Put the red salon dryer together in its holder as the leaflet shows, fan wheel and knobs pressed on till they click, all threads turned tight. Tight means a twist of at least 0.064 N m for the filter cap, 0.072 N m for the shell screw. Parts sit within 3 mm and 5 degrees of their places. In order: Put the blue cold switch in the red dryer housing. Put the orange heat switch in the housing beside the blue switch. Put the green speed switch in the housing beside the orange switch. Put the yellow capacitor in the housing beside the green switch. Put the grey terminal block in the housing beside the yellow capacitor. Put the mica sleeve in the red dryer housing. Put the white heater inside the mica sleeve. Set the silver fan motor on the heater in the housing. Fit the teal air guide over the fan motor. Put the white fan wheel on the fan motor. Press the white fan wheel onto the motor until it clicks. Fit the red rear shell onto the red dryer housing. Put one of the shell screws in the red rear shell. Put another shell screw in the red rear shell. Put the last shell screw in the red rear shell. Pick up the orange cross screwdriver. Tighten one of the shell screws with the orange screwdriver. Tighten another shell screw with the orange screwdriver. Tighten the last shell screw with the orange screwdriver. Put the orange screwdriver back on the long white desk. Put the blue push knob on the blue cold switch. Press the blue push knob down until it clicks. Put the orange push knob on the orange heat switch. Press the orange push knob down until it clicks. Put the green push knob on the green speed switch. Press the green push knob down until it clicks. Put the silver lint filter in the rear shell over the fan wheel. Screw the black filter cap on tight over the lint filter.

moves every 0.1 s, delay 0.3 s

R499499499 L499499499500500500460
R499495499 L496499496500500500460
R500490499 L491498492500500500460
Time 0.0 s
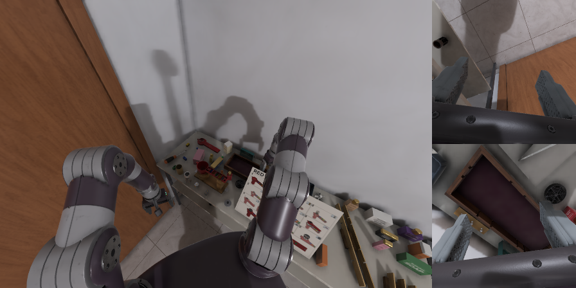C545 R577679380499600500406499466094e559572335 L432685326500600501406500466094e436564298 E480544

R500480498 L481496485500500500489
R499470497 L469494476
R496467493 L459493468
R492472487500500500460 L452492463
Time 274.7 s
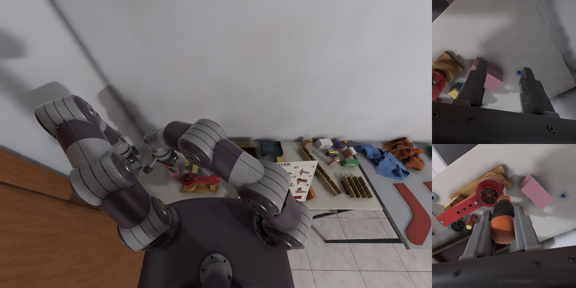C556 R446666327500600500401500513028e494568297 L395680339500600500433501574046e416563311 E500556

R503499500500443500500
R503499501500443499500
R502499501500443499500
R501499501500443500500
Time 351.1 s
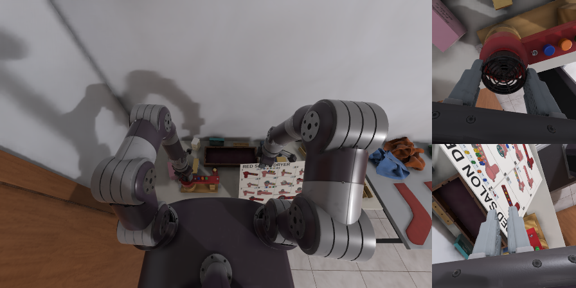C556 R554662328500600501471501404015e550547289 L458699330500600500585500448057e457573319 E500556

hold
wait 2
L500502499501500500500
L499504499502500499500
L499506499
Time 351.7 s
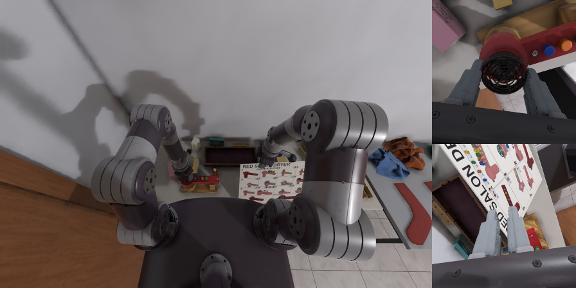C556 R554662328500600501471501404015e550547289 L458699330500600500585500448057e457574319 E500556

L500507499
L500506499
L500504499500502500500
L500501499500512501500
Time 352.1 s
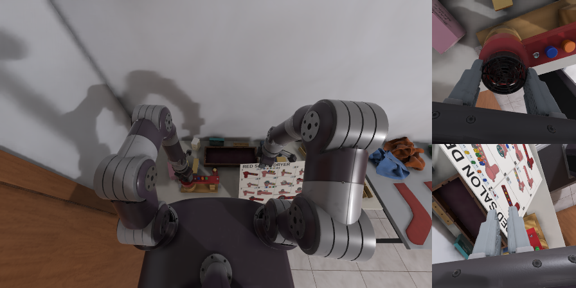C556 R554662328500600501471501404015e550547289 L458702330500600501585500448057e456576321 E500556

L500501499501525501500
L499501499501539500500
L499501500500550500500
L500501500500555501500
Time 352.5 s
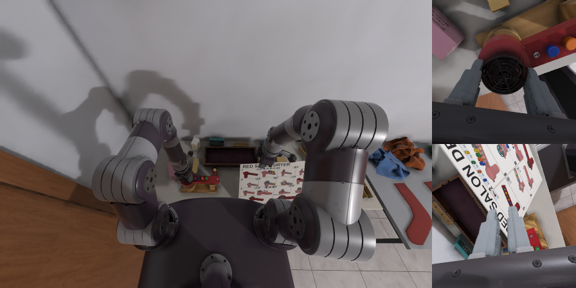C556 R554662328500600501471501404015e550547290 L457703330500600502574501432057e456578318 E500556

L500501500500556501500
L500501499500556501500
L500501500501556500500
L500501500500557500500
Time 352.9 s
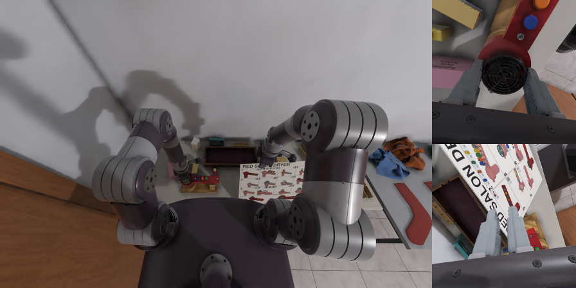C556 R554662328500600501471501404015e550547290 L458703330500600501502501400057e456577319 E500556

L500501500500556501500
L500501499501556501500
L500501499500557500500
L500501499500557501500
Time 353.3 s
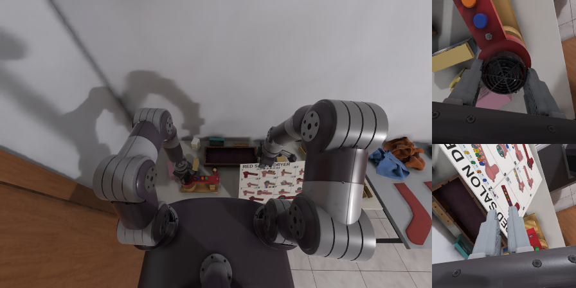C556 R554662328500600501471501404015e550547290 L458703330500600502426501433057e456578320 E500556

L500501499500555501500
L500501499500556501500
L500501499500557501500
L500501499500557502500
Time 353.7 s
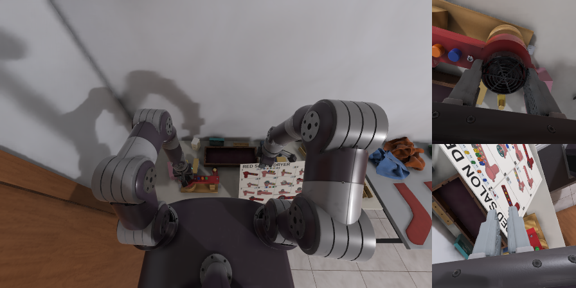C556 R554662328500600501471501404015e550547290 L458703330501600502401501512057e456578319 E500556

L500501499501556502500
L500501499501556501500
L500501500501556501500
L499501500501557501500
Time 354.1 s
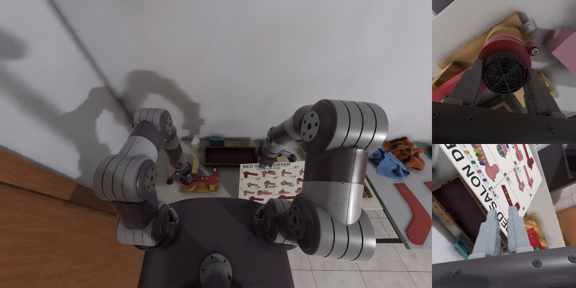C556 R554662328500600501471501404015e550547290 L458704330501600501444500583057e456578320 E500556

L499501500501557501500
L499501500501556501500
L499501500501556501500
L499501500501557501500
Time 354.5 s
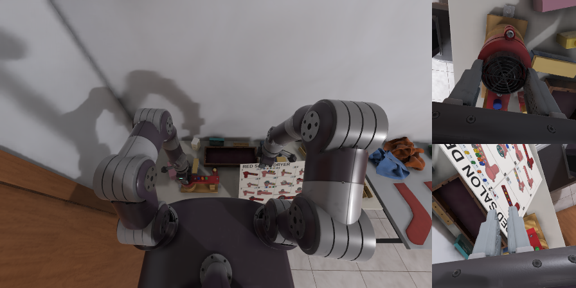C556 R554662328500600501471501404015e550547290 L458704330501600501527499596057e456578320 E500556

L499501500501555501500
L499501500501544500500
L499501500500532500500
L499500500500517501500
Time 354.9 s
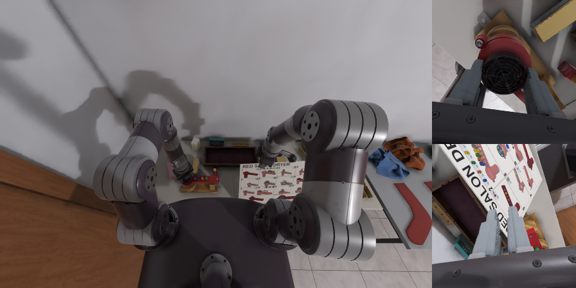C556 R554662328500600501471501404015e550547290 L457704330500600501590499544057e456578320 E500556

hold
hold
L500500499501500500500
hold
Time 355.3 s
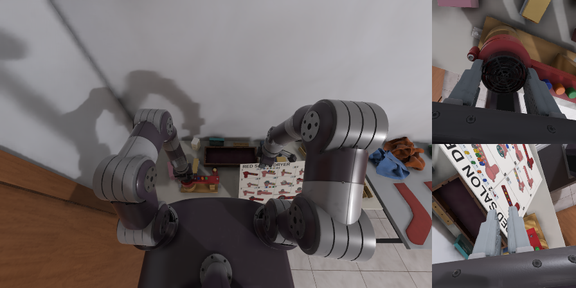C556 R554662328500600501471501404015e550547290 L458704330500600501599500516057e456578320 E500556

hold
L500500499500500500510
L500499499500500500507
hold
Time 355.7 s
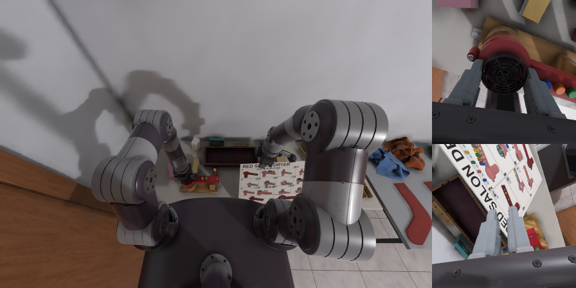C556 R554662328500600501471501404015e550547290 L458704330500600502599499516057e456578319 E500556

L500499500500497500500
L499499499500480500500
L499499499500461500500
L500500499500453500500
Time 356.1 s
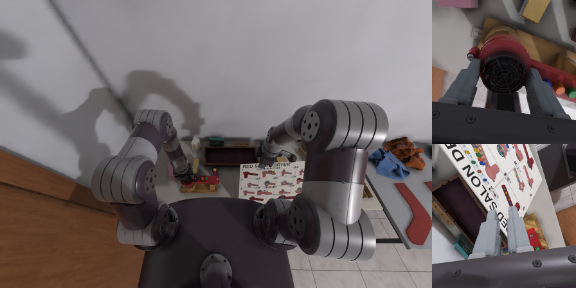C556 R554662328500600501471501404015e550547290 L458704330500600501598500517064e456578319 E500556

L500500498500452499500
L500499498500452499500
L500499499500452500500
L500500499500452500500
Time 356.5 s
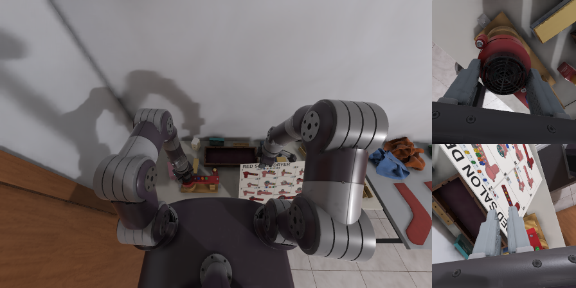C556 R554662328500600501471501404015e550547289 L457704330500600501567499575064e456578319 E500556

L500500499500456499490
L500499499500473499500
L499499499500492500500
hold
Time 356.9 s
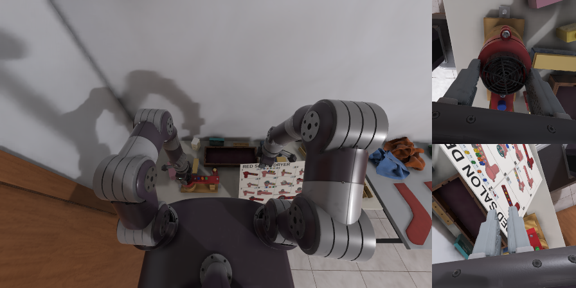C556 R554662328500600501471501404015e550547289 L458704330500600501500499600057e456578319 E500556

L500499499500500500496
hold
L500499499500502500500
L500500499500510500500
L501500499500520500500
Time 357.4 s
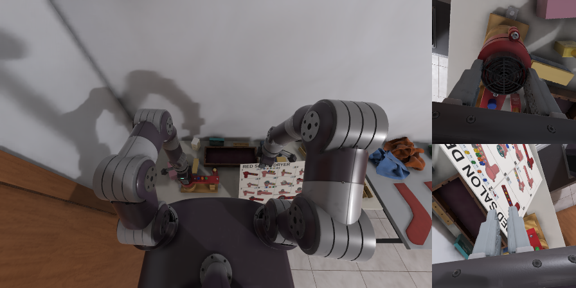C556 R554662328500600501471501404015e550547289 L457704330500600501492499600057e456578320 E500556

L501500499500532500500
L500500499500541501500
L500500499501545501500
L500500499500544500500
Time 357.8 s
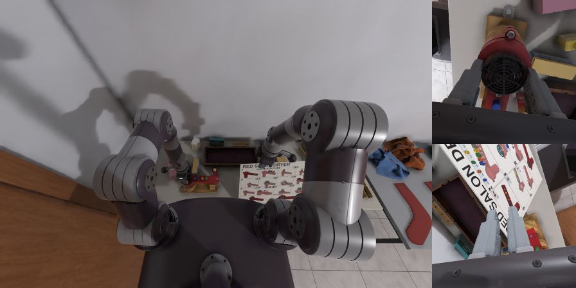C556 R554662328500600501471501404015e550547290 L458704330500600501514499599057e456578320 E500556

L500500499500536500500
L500500499500526500500
L500500499501514500500
hold
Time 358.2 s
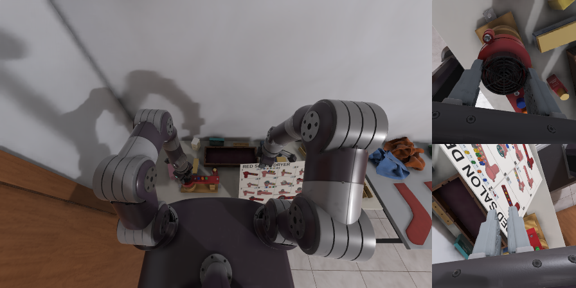C556 R554662328500600501471501404015e550547290 L458704330501600501572499570058e456578320 E500556

hold
hold
R500499499500500500535 L500499499500502500510
L500499499500502500507
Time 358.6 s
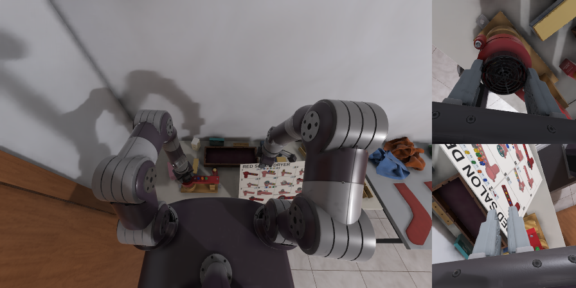C556 R554662328500600501471501404015e550547290 L458704330500600502582499557057e456579319 E500556

hold
hold
hold
hold
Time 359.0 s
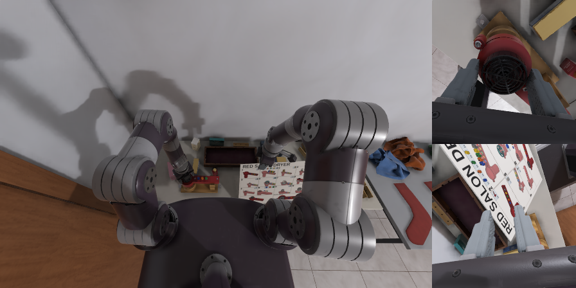C556 R554662328500600501471500404050e550547289 L458704329500600501583499556064e456579319 E500556

hold
hold
L499500499
hold
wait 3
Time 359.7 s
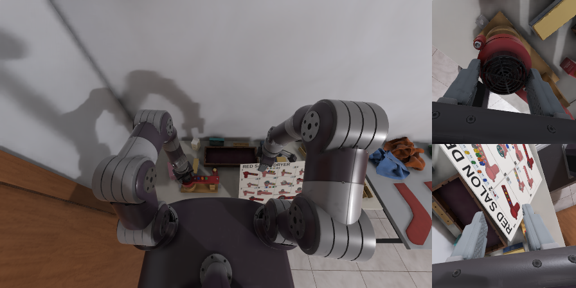C556 R554662328500600501471500404050e550547289 L457704330500600501583499556064e456579319 E500556

hold
hold
L500499498
hold
hold
L500499499499500500500
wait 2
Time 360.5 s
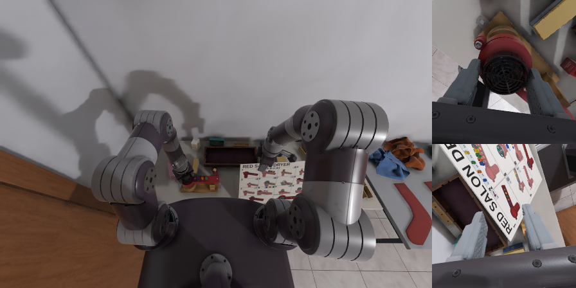C556 R554662328500600501471500404050e550547290 L457704329500600501583499556064e456579319 E500556

L500497499
L500491498
L499485500
L498479503
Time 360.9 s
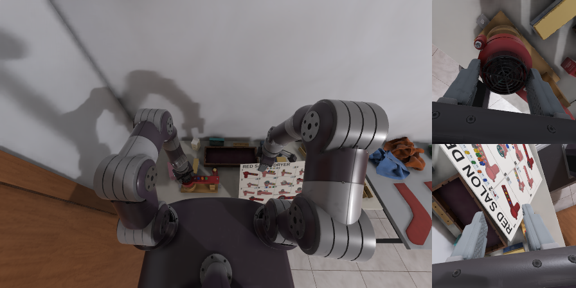C556 R554662328500600501471500404050e550547289 L458704329500600500583500556064e456578320 E500556

L497475505
L495471508
L494471508
L494477506
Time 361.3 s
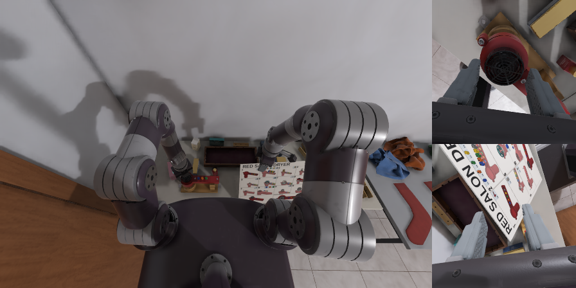C556 R554662328500600501471500404050e550547290 L457695331500600501583499555064e456569321 E500556

L496483505
L497486503
Re500500501 L497487502e497489493
L498488503
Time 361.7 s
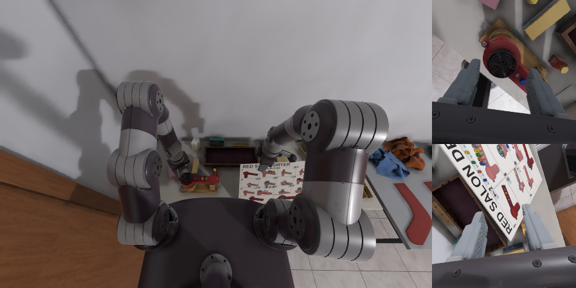C556 R554662328500600501471500404050e550547289 L454684334501600501583499556064e454559324 E500556

L497488501
L498493500
hold
L500499500
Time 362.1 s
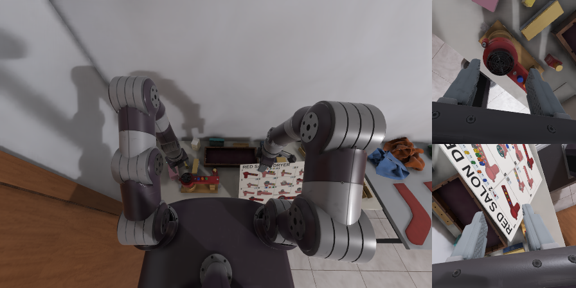C556 R554663328500600501471501404050e550547290 L453680336502600501583498556064e452555322 E500556

hold
hold
hold
hold
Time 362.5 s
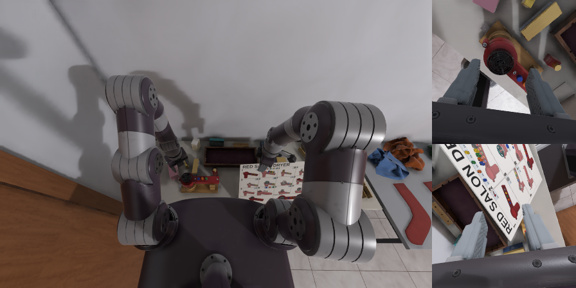C556 R554663328500600501471500404050e550547289 L453680335502600501583498556064e452555321 E500556

hold
hold
hold
hold
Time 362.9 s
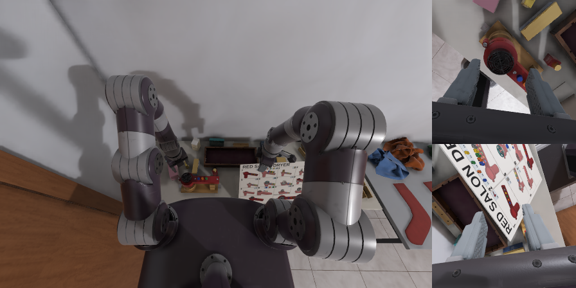C556 R554663328500600501471500404050e550547290 L453680335502600501583498556064e452555322 E500556

hold
hold
hold
hold
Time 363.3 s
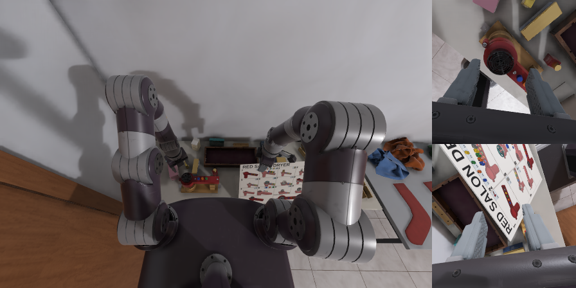C556 R554663328500600501471500404050e550547289 L453680335502600501583498556064e452555321 E500556

hold
hold
hold
hold
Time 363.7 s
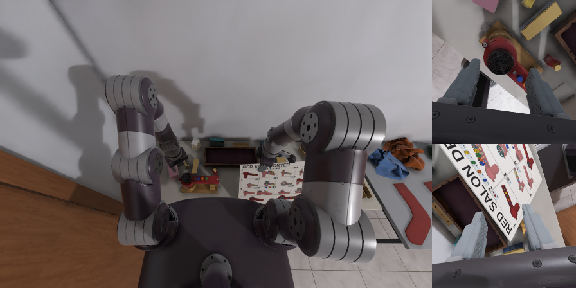C556 R554663328500600501471500404050e550547290 L453680335502600501583498556064e452555322 E500556

done
